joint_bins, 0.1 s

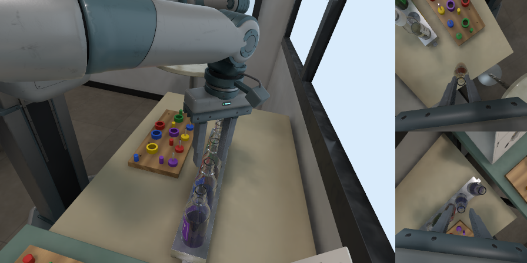R joints 105 23 -102 88 -76 84 -73, 650 -85 225, 0 0 -100, -69 -72 0, 50. L joints 104 74 -96 107 96 -97 -76, 516 494 225, -1 0 -100, -95 32 1, 26. Torso joints 696. Base. Camera 735 -447 559, -26 77 -59, 92 38 9

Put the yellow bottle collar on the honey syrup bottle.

129 127 127 139 128 125 130 101 132 124 131 134 134 124 166 0 128 128 128 128
